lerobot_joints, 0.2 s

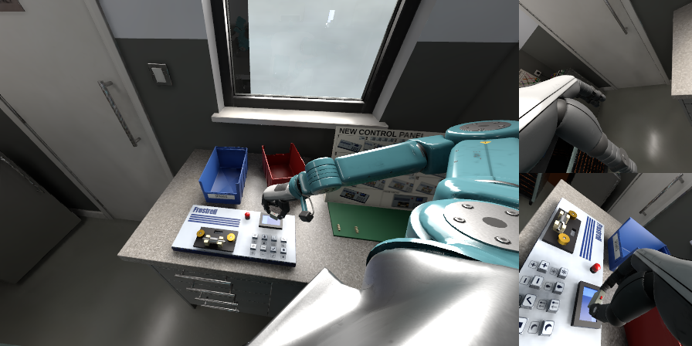R joints 74 88 -97 139 42 -46 47, 343 -289 103, -1 0 -100, 93 37 -1, 12, tips 15 28 124, 15 66 125, 6 45 63. L joints 72 65 -31 124 74 -104 45, 419 320 352, 0 0 -100, -100 0 0, 96, tips 15 12 123, 21 -106 124, 4 -106 125. Torso joints 411. Base. Head -37 41. Camera 104 -51 566, 60 -45 -66, -60 -80 0
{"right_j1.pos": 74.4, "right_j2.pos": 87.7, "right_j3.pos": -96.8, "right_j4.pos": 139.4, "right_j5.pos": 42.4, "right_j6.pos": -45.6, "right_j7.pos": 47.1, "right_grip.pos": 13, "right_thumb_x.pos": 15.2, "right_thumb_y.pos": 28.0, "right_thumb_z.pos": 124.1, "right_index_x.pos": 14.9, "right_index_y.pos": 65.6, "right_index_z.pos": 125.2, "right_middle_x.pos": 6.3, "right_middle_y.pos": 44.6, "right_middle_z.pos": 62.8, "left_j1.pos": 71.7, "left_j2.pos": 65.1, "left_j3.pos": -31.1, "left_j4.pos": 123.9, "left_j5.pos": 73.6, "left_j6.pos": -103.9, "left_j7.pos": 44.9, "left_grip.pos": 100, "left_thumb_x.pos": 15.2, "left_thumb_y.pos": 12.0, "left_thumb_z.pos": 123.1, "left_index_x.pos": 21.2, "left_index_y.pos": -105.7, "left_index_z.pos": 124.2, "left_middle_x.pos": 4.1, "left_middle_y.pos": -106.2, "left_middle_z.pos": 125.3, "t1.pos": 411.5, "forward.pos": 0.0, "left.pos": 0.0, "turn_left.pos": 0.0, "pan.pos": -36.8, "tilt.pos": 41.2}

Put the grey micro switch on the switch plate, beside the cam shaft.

{"right_j1.pos": 76.1, "right_j2.pos": 74.2, "right_j3.pos": -95.6, "right_j4.pos": 134.5, "right_j5.pos": 45.8, "right_j6.pos": -47.7, "right_j7.pos": 43.3, "right_grip.pos": 0, "right_thumb_x.pos": 16.1, "right_thumb_y.pos": 40.6, "right_thumb_z.pos": 120.8, "right_index_x.pos": 16.9, "right_index_y.pos": 52.9, "right_index_z.pos": 121.5, "right_middle_x.pos": 6.3, "right_middle_y.pos": 44.7, "right_middle_z.pos": 62.8, "left_j1.pos": 71.5, "left_j2.pos": 65.2, "left_j3.pos": -31.0, "left_j4.pos": 123.9, "left_j5.pos": 73.6, "left_j6.pos": -103.6, "left_j7.pos": 44.9, "left_grip.pos": 100, "left_thumb_x.pos": 15.2, "left_thumb_y.pos": 12.0, "left_thumb_z.pos": 123.1, "left_index_x.pos": 21.2, "left_index_y.pos": -105.7, "left_index_z.pos": 124.2, "left_middle_x.pos": 4.1, "left_middle_y.pos": -106.2, "left_middle_z.pos": 125.3, "t1.pos": 411.9, "forward.pos": 0.0, "left.pos": 0.0, "turn_left.pos": 0.0, "pan.pos": -36.8, "tilt.pos": 41.2}
